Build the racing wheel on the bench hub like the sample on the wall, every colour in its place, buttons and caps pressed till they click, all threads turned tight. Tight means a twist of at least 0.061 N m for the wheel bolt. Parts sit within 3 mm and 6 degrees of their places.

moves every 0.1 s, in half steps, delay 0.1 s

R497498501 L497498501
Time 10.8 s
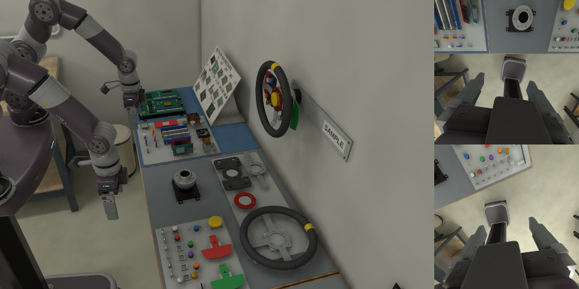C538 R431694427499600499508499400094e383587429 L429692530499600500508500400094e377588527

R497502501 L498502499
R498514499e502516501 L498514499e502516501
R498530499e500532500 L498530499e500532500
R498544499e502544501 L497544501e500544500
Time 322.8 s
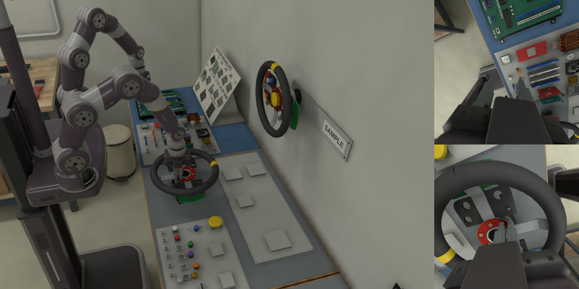C538 R467751517500600500400500508007e434636500 L416728634500600500597500474046e386619596

R496498498500624500500
R496498498500616500500
R498498499502574501500
R498498499502530501500
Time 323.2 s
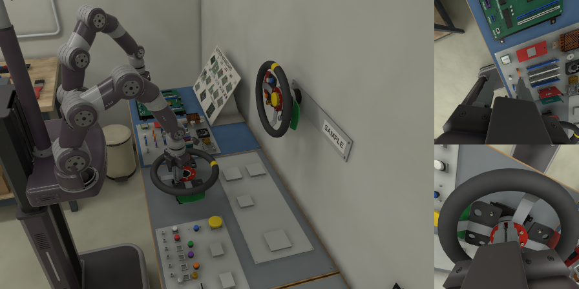C538 R467751517500600500433500574007e434635500 L416728634500600500597500474046e386619596

hold
hold
R499498497500450500510
R499498497500400500508
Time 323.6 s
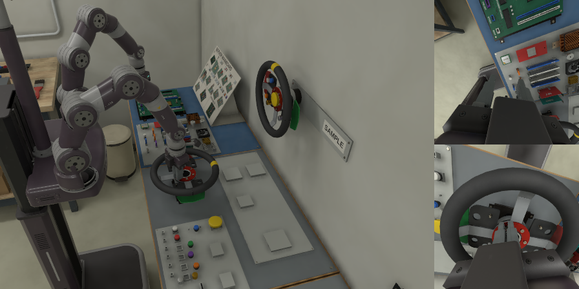C538 R467751517500600500433500574009e434636500 L416728634500600500597500474046e386619596

R498498499500376500500
R498500499500376500500
R499500497500376500500
R499498497501376498500
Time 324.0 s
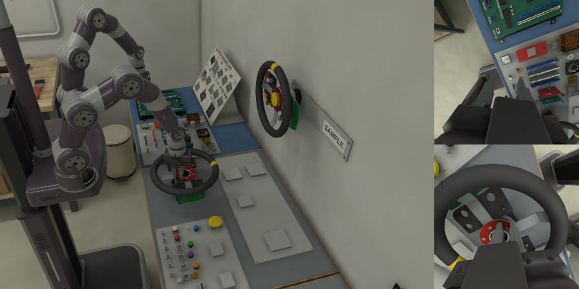C538 R467751517499600499400499496015e434636500 L416728634500600500597500474046e386619596

R498498499501376498500
R496498498500376500500
R499500497500376500500
R499500497500376500500
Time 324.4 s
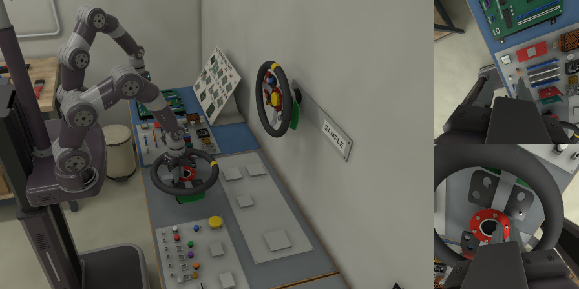C538 R467751517500600500450500413015e434636500 L416728634500600500597500474046e386619596

R499498497500376500500
R498498499500376500500
R498498499500376500500
R499500497500376500500
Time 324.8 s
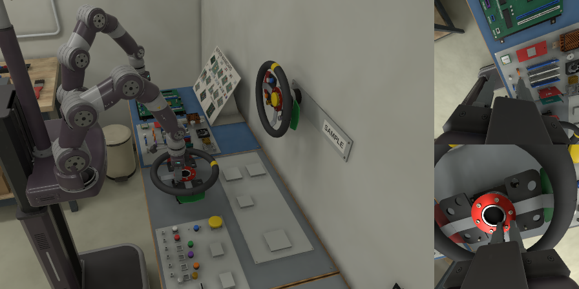C538 R467751517500600500526500403015e434636500 L416728634500600500597500474046e386619596

R499500497500376500500
R499498497500376500500
R498498499500376500500
R498498499500376500500
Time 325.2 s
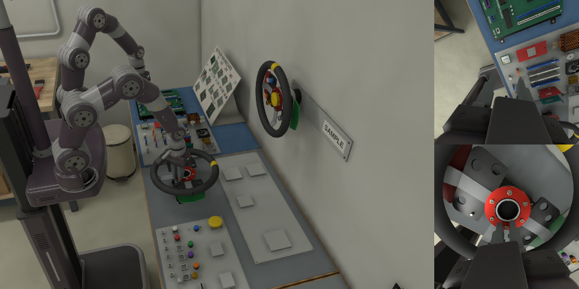C538 R467751517499600500592500460015e434636500 L416728634500600500597500474046e386619596

R498500499501376498500
R499500497501376498500
R497498497500376500500
R498498499500378500500
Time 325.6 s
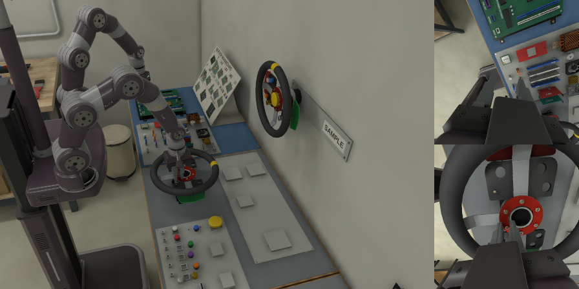C538 R467751517500600499582501557015e434636500 L416728634500600500597500474046e386619596

R498498499500378500500
R499500497500376500500
R499498497500376500500
R499498497503384499500
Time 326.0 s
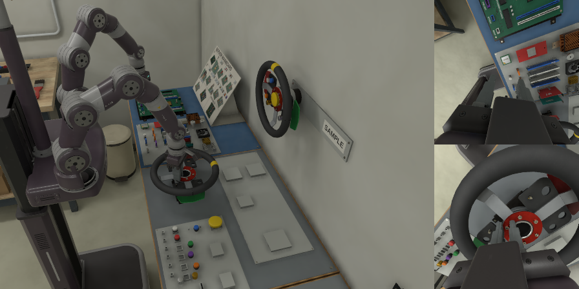C538 R467751517499600499508501600015e434636500 L416728634500600500597500474046e386619596

R498498499503426499500
R499500497500470500500
hold
hold
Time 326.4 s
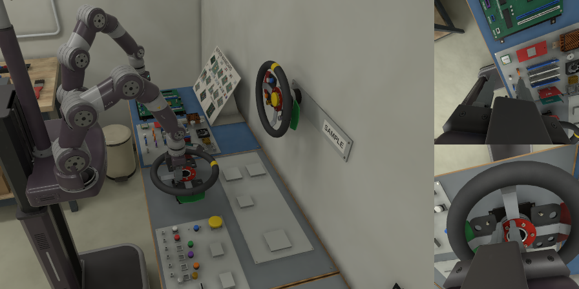C538 R467751517500600499474501597015e434636500 L416728634500600500597500474046e386619596

R498498499500552500485
R498498499500602500500
R497498497500622500500
R497498497500624500500
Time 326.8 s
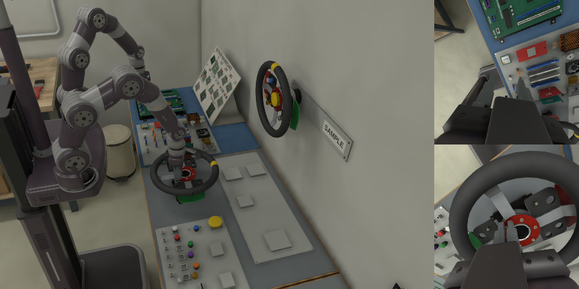C538 R467751517500600500531501595007e434636500 L416728634500600500597500474046e386619596

R497498497500624500500
R497498497500624500500
R497498497500624500500
R497498497499624502500
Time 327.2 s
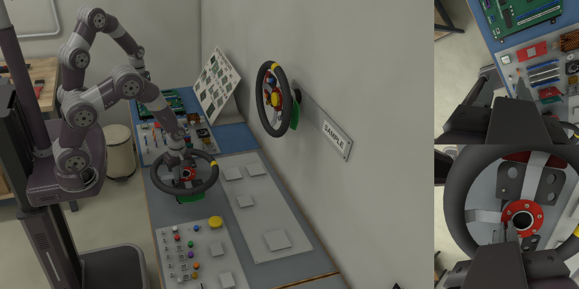C538 R467751517500600500589500546007e434636500 L416728634500600500597500474046e386619596

R497498497499624502500
R497498497499624502500
R497498497500624500500
R497498497500624500500
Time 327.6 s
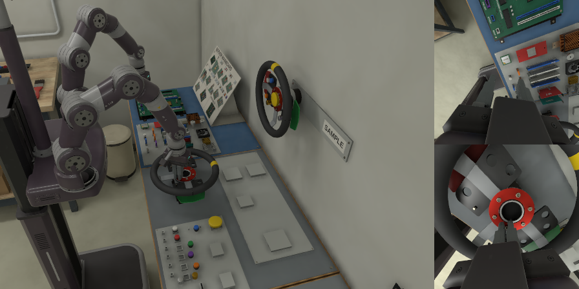C538 R467751517500600499586500449007e434636500 L416728634500600500597500474046e386619596

R497498497500624500500
R497498497501624503500
R497498497501624503500
R497498497500624500500
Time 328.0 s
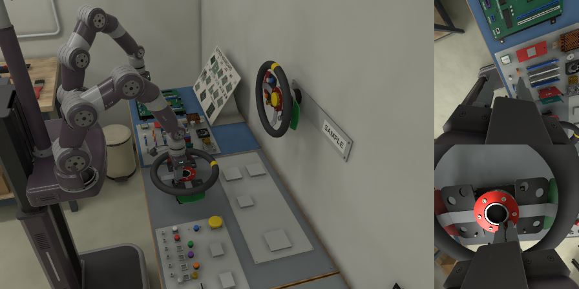C538 R467751517500600500525500403007e434636500 L416728634500600500597500474046e386619596

R497498497500624500500
R497498497500624500500
R497498497499624502500
R497498497500624500500
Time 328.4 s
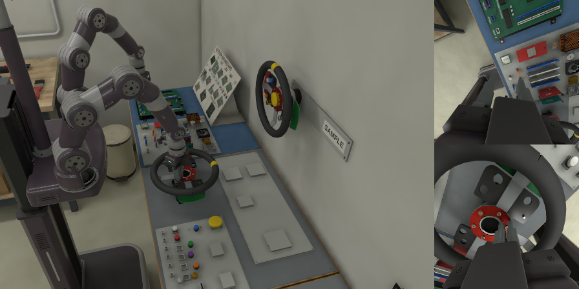C538 R467751517500600499431499428007e434636500 L416728634500600500597500474046e386619596

R496498498500624500500
R496498498500624500500
R496498498502622501500
R497498497502622501500
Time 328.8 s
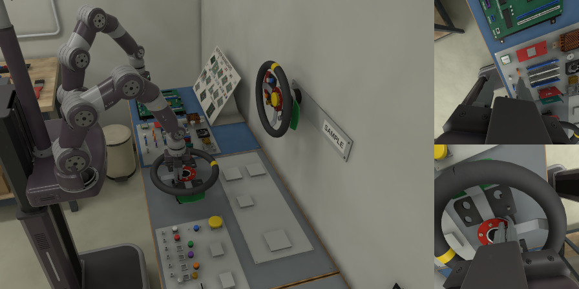C538 R467751517500600500400500508007e434636500 L416728634500600500597500474046e386619596

R497498497500624500500
R497498497499616502500
R497498497499574502500
R497498497500530500500
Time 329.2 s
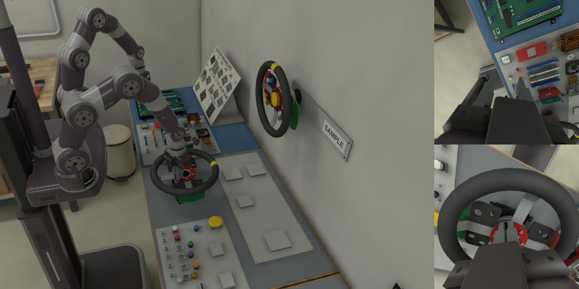C538 R467751517500600500433500574007e434636500 L416728634500600500597500474046e386619596

hold
hold
R497498497500448500510
R497498497500398500508
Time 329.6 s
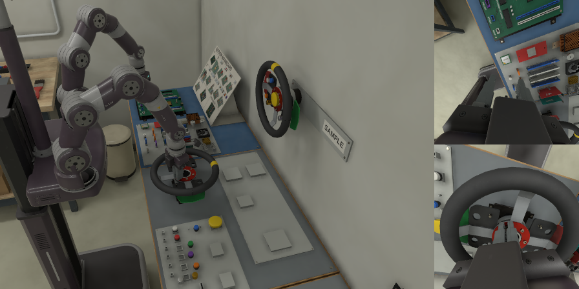C538 R467751517500600500427500568011e434635500 L416728634500600500597500474046e386619596

R499498497500376500500
R501498498500376500500
R500500500500376500500
R498500499500376500500
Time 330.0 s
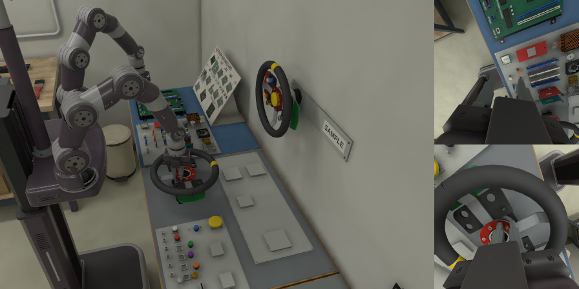C538 R467751517499600500401499485015e434636500 L416728634500600500597500474046e386619596

R498498499500376500500
R498498499501376498500
R499498497501376498500
R497500497500376500500
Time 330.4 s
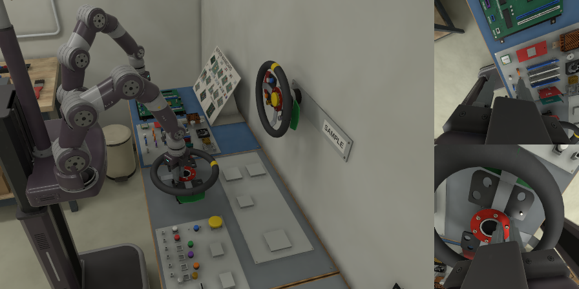C538 R467751517500600500450500413015e434635500 L416728634500600500597500474046e386619596

R499500497500376500500
R499498497500376500500
R498498499500376500500
R498498499500376500500
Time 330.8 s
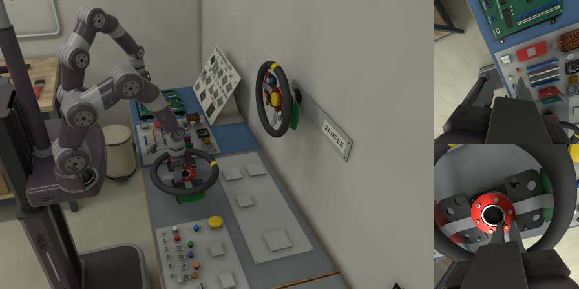C538 R467751517500600500526500403015e434636500 L416728634500600500597500474046e386619596

R498498499500376500500
R499500497500376500500
R499500497500376500500
R499498497500376500500
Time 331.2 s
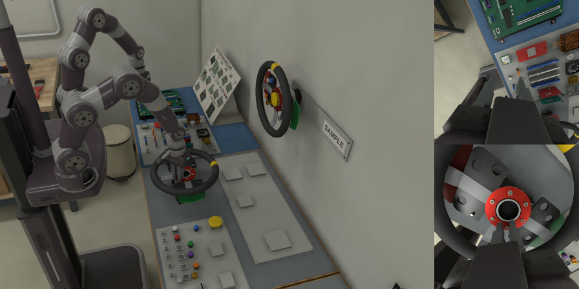C538 R467751517499600499596500471015e434636500 L416728634500600500597500474046e386619596

R498498499501376498500
R498498499501376498500
R499500497500376500500
R499498497500378500500
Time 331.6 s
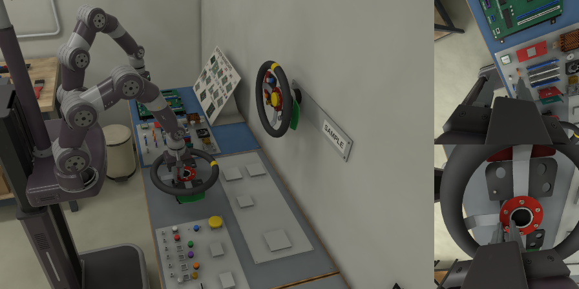C538 R467751517500600499582501557015e434636500 L416728634500600500597500474046e386619596

R499498497500378500500
R499500497501376498500
R499500497501376498500
R496498498500384500500
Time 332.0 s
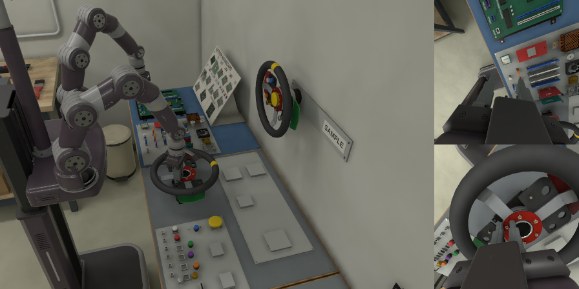C538 R467751517500600499508501600015e434636500 L416728634500600500597500474046e386619596

R498498499500426500500
R498498499500472500500
hold
R499500497502500501500
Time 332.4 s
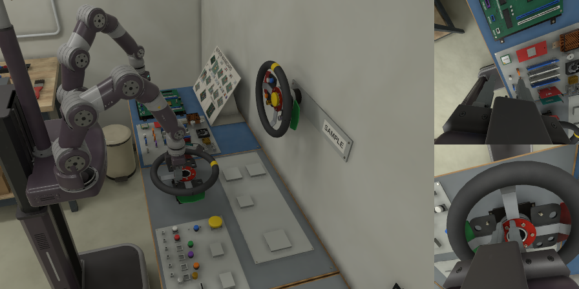C538 R467751517500600499475501597015e434636500 L416728634500600500597500474046e386619596

hold
R499498497500500500500
hold
hold
